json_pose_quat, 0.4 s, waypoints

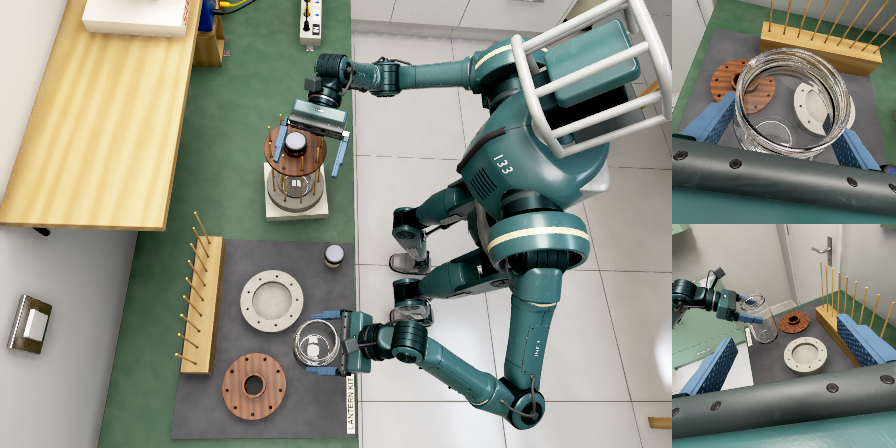R 512 72 1206, 20 94 -28, 98 -21 0, 110. L 466 399 1044, 79 -2 -61, -3 -100 0, 96. Base. Camera 499 523 1972, -6 -39 -92, -100 -4 9
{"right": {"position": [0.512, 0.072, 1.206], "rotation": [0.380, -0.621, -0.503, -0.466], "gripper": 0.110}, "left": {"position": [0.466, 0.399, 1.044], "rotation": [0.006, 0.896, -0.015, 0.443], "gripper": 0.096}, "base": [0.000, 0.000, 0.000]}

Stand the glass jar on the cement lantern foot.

{"right": {"position": [0.512, 0.071, 1.206]}, "left": {"position": [0.557, 0.300, 1.047], "rotation": [0.011, 0.894, -0.017, 0.447], "gripper": 0.084}}
